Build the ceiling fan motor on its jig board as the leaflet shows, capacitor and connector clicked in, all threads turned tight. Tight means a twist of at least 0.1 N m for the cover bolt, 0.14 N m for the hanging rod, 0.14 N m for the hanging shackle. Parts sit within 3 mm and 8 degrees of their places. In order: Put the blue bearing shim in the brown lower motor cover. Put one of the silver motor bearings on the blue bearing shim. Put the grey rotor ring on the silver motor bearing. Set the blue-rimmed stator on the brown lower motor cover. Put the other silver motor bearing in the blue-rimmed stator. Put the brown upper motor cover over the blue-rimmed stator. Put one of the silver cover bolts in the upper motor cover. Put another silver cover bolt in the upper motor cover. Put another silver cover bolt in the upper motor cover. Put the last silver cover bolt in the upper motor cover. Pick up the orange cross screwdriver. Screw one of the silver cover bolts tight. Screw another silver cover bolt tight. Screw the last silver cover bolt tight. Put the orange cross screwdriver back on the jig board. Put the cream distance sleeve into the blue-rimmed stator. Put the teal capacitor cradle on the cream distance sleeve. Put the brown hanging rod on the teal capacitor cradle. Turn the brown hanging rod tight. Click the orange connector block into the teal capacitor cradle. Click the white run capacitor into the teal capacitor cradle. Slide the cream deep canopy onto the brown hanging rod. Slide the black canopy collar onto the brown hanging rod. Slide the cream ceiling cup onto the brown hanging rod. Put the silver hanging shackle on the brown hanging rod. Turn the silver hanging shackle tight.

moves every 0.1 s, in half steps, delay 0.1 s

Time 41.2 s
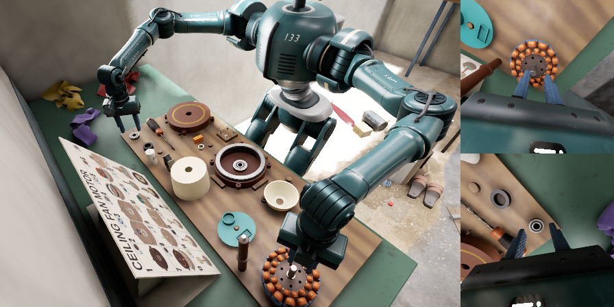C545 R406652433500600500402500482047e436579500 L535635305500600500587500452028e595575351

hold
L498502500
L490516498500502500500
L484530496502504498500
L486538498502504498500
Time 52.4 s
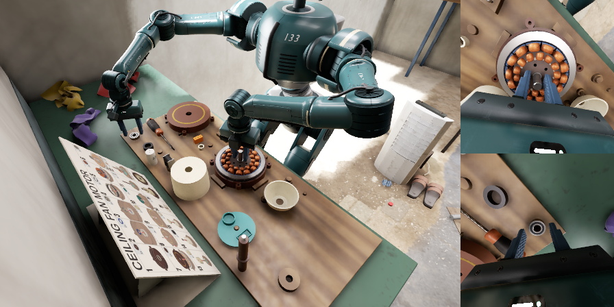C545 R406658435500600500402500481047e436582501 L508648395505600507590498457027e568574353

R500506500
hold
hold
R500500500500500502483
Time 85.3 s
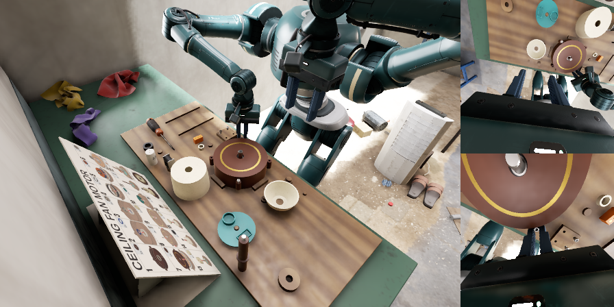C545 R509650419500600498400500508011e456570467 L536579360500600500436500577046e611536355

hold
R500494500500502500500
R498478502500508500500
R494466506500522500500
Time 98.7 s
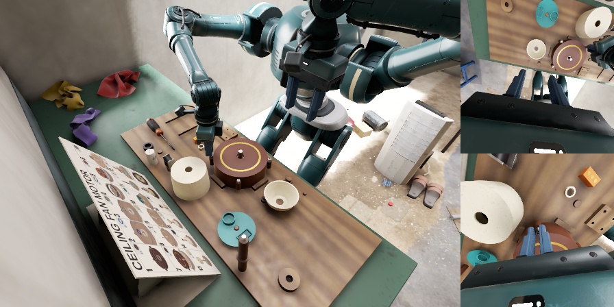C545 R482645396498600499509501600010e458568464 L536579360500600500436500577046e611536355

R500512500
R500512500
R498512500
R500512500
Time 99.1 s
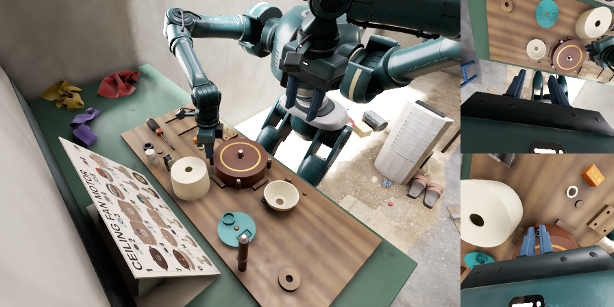C545 R482648396498600499509501600010e458570463 L536579360500600500436500577046e611536355

R500510500
R500506500
hold
hold
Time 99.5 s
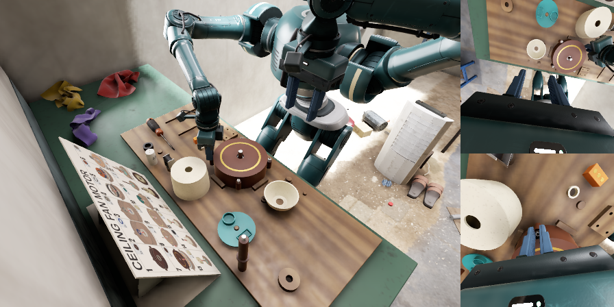C545 R482649396498600499509501600010e458570463 L537579360500600500436500577046e611536355

R500502500500500500509
hold
hold
hold
R498494500
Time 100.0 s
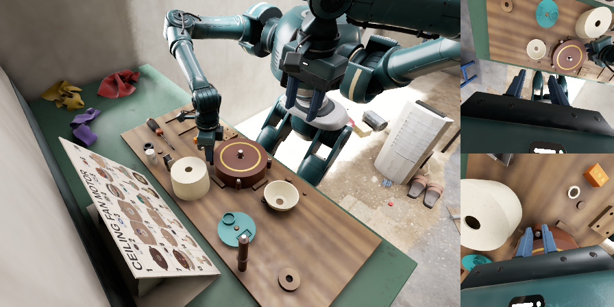C545 R482650396498600499509501600019e458571463 L536579360500600500436500577046e611536355

R496478502500504500500
R484468512500512500500
R462474532500522500500
R438484550500530500525
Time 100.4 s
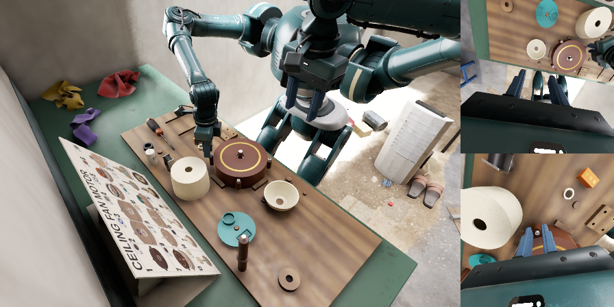C545 R480645397498600499514501599019e457569465 L537579360500600500436500577046e611536355

R424494561500534500500
R416498565502534502500
R416502567502532502500
R416504567502532502500e485498570
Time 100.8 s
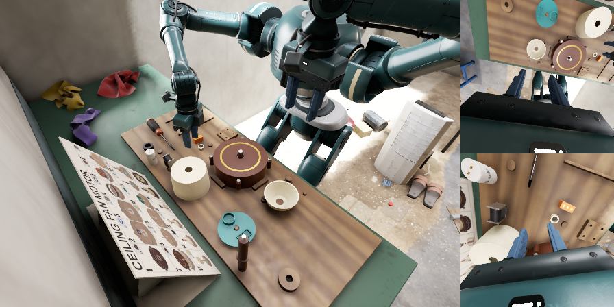C545 R464644410497600500538501593044e452567479 L536579360500600500436500577046e611536355

R416506567502532500500e489500568
R416508567502532500500e490504564
R418510567502530500500
R420510565502530502500
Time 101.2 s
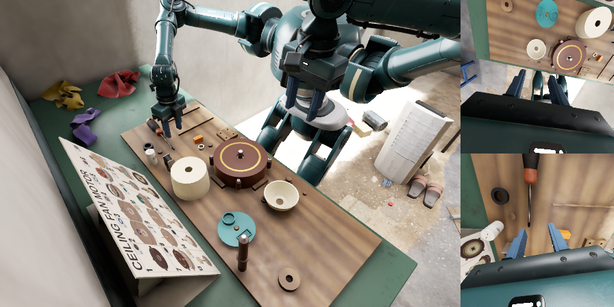C545 R446645424497600502558500582044e449568494 L536579360500600500436500577046e611536355

R420514563502534502500
R432516555502532500500
R452516538500526500500
R474512520500518502500
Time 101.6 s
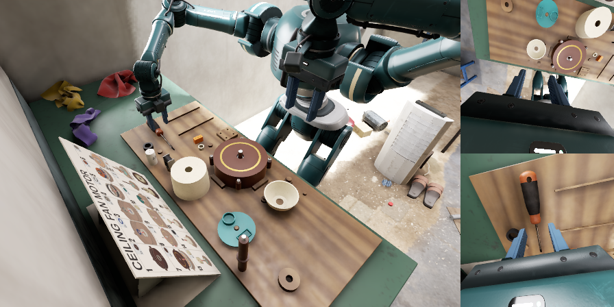C545 R431648436497600503575500566044e449571504 L536579360500600500436500577046e611536355

hold
hold
R500500500
hold
R500506500
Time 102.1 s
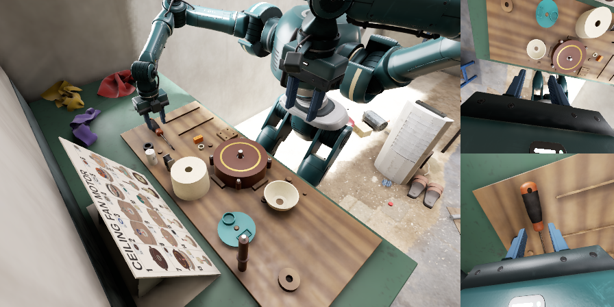C545 R429650438497600503578501562044e448572506 L536579360500600500436500577046e611536355

R502522500502500500500
R502538500
R500544500502500498500
R500538500
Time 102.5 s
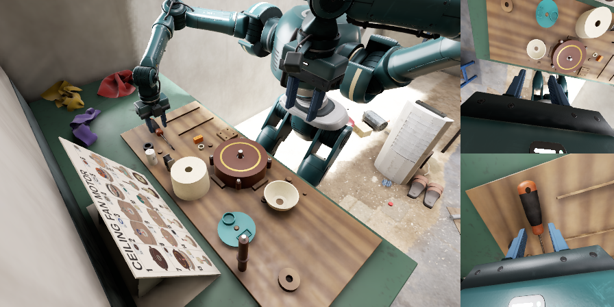C545 R430655438497600504578500562044e448573505 L536579360500600500436500577046e611536355

R500528498500500500500
R500516498
R500508500
hold
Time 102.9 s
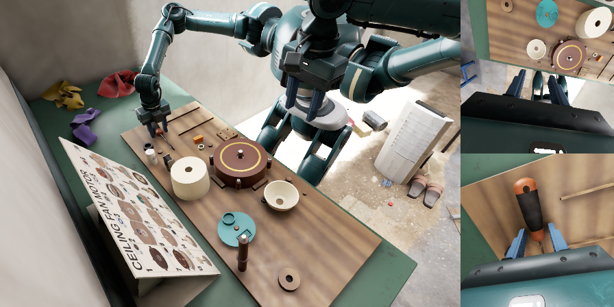C545 R429660438497600505578499562044e448576503 L536579360500600500436500577046e611536355

hold
R500498500500500500470
hold
hold
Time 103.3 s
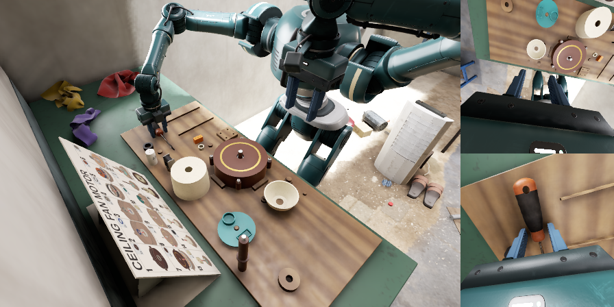C545 R429660438497600505578499562037e448576503 L536579360500600500436500577046e611536355

hold
hold
hold
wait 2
R502490496500486500500e502488498 L480490508
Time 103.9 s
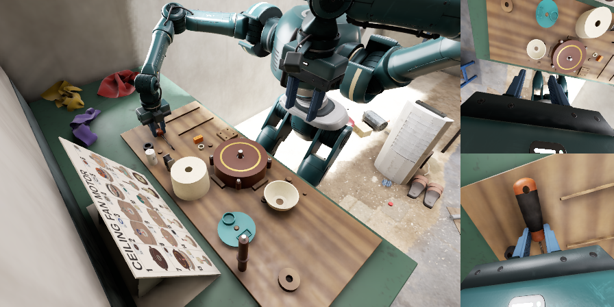C545 R429660438497600505578499562026e448576503 L536579360500600500436500577046e611536355

R508480492500470500500 L458480518
R522470480500450500500 L428480531
R538464468500434500500 L410490539
R550460458500426500500 L402500541
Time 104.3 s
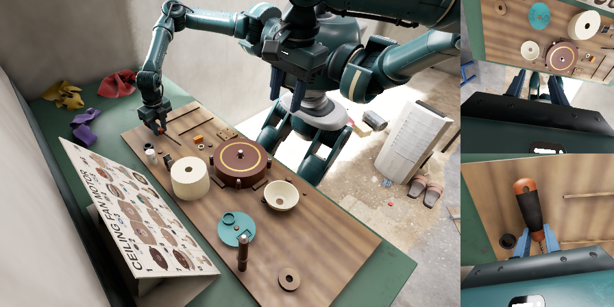C545 R433655435496600504560499580026e448574502 L526575365500600500436500577046e603533357

R558458450500424500500 L404508541e406484531
R564458446500424500500 L422514533
R568458441500424500500 L444518524
R570458441500424500500e510474454 L470514512
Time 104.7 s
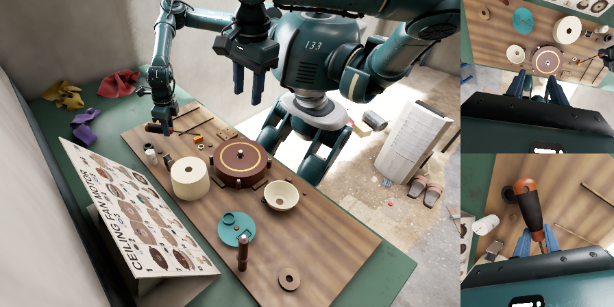C545 R445647425495600501509499600026e449570497 L508577372501600500436500577046e584529363

R572456439500422500500
R572456439498424500500
R572458439498424500500
R572458437500424500500
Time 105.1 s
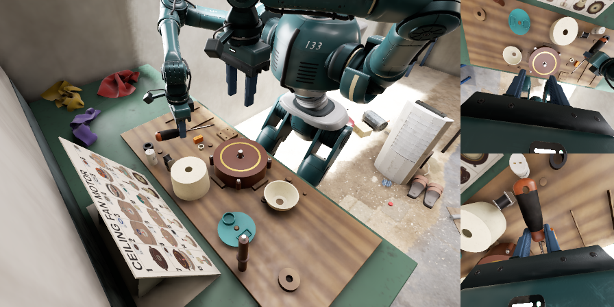C545 R459638412494600498455499589026e451566486 L506579373500600500436500577046e581530364

R572460437498424502500
R566462440488428508500
R558466444474436516500
R550470444460444520500
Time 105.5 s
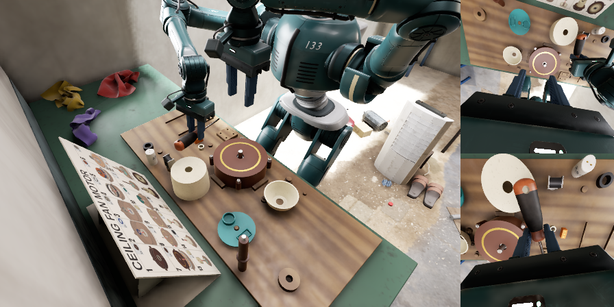C545 R474630399493599490415499553026e454563476 L506579373500600500436500577046e581530364

R544472446450450520500
R544470448442452516500e488504532
R546470448440452512500e484512536
R548470450440452506500
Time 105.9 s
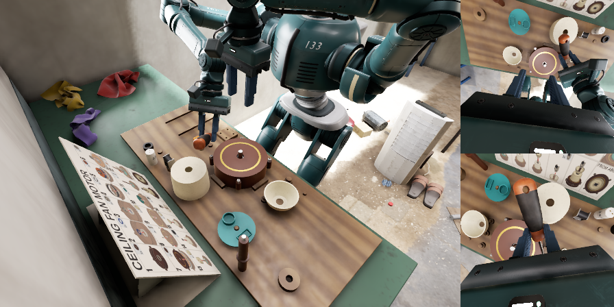C545 R483624387490587452402499519026e454562478 L506579373500600500436500577046e581530364

R550470452440450500500
R550468456440450494500
R548468460442452490500
R548470464442452484500e488564518
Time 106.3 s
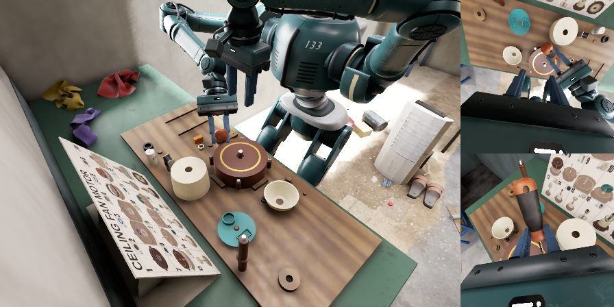C545 R494617378514559421401500483026e450571485 L506579373500600500436500577046e581530364

R544472468444452480500e494542506
R540476474444452474500e502514484
R532478480448456472500e508500464
R520484490460464476500e508504464
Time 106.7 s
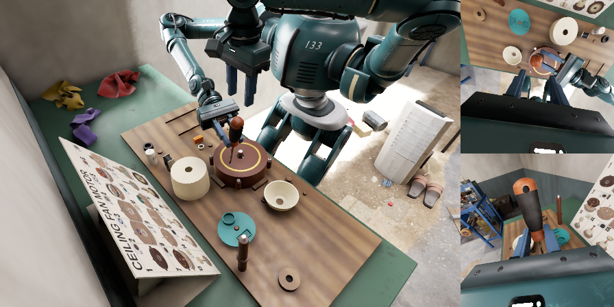C545 R504612371549520415414500450026e449579485 L506579373500600500436500577046e581530364

R512490498474472480500e506514472
R506496502486484488500e504514482
hold
hold
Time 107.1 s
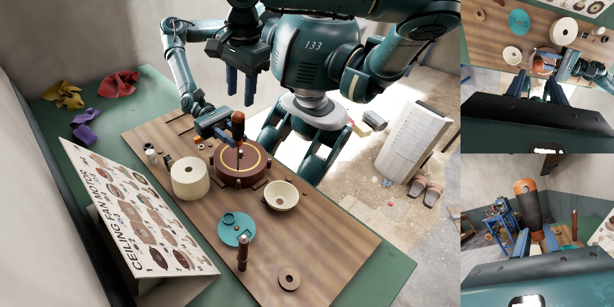C545 R506610371564500423423500436026e450580479 L506579373500600500436500577046e581530364

hold
L500520498
L500540498
L500554498
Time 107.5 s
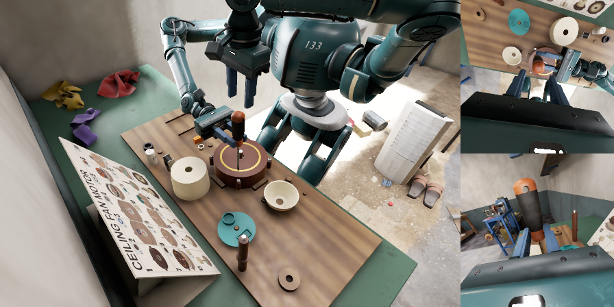C545 R506610371564500423423500436026e450581479 L506581373500600500436500577046e581530363

L500556498
L500560498
L500560500
L500554500
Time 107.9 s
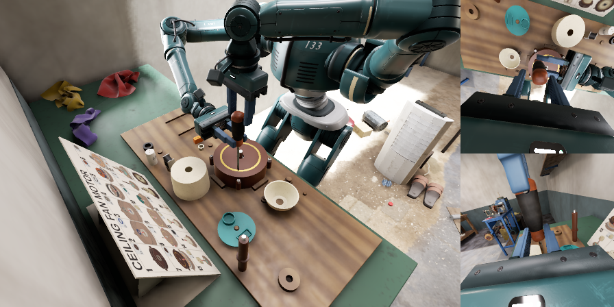C545 R506610371564500423423500436026e450581479 L506593373500600500436500577046e580533360

L500548500
L500534500e496504498
L500522500
L500508500498500500500
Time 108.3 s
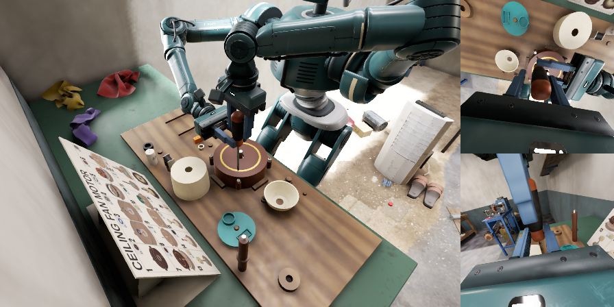C545 R506610371564500423423500436026e450581479 L506602373500600501436500577046e579536358

hold
L500500500
L500500502500500500460
L500500500500500500460
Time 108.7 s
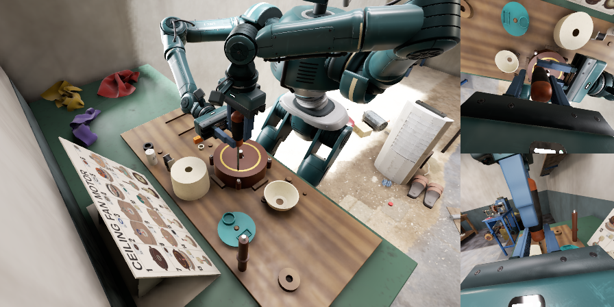C545 R506610371564500423423500436026e450581479 L506603373500600500436500577046e579536359

L500500500500500500460
L500500500500500500464
hold
hold
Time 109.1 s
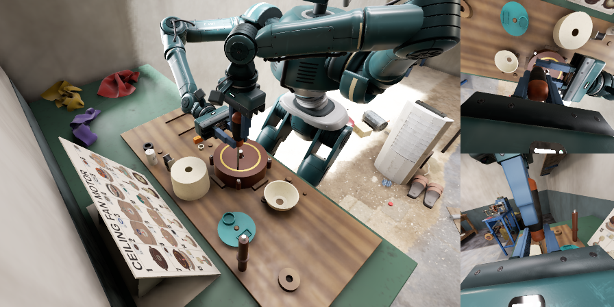C545 R506610371564501423423500436026e450580479 L506603373500600500436500577029e579536359

hold
hold
R498500500498500498518
hold
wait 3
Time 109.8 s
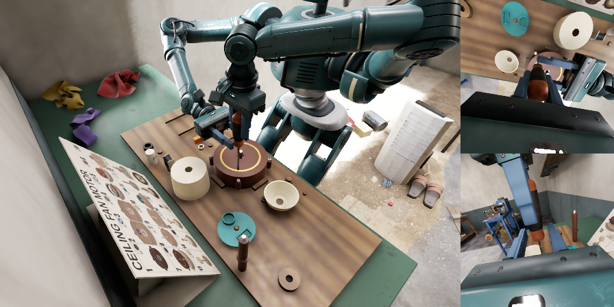C545 R506610371564499423423500436044e450581479 L506603373500600500436500577029e579536358

hold
R492500512
R476500530
R458502556500500500540
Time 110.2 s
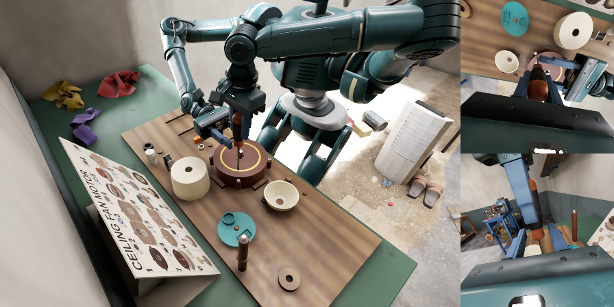C545 R505610372564499423423500436044e450581480 L506603373500600500436500577029e579536358

R449504578500500500540
R447508590500500500540 L500496500500488500500
R449512596500498500540 L500490498500466500500
R453514598500498500534 L498492498500438500500
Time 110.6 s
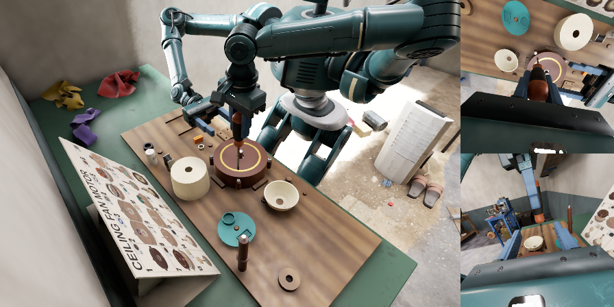C545 R494611389564500423423500436070e448578495 L506603373500600500431500573029e579536359

R453514600 L498500496502414500500
R455514600 L498512494502400500500e498496504
R455514598 L498520494502396500500e496510492
R453514598 L500528496502406500500e494510492
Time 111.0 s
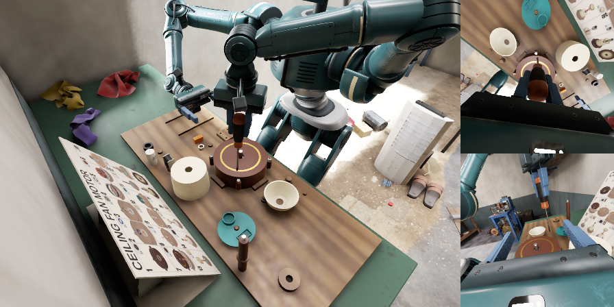C545 R485614410564499423423500436100e449576514 L505604372500600500402500518029e579533361

R455514598 L500528498502430500500e494512490
R459514590e529520580 L500520498500458500500e496514488
R467512570e526526566 L500510498500482498500
R478508544e518520540
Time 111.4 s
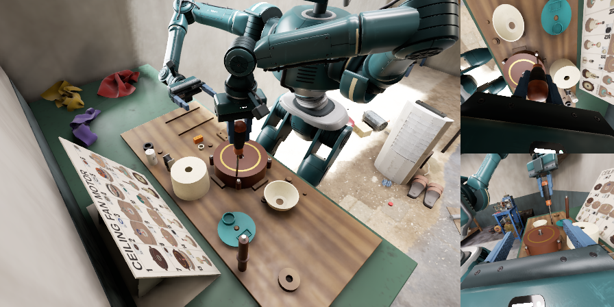C545 R476617429564499423423500436100e454577532 L505608371500600500403500475029e578536359

R490504520 L500500500500500500500
hold
hold
hold
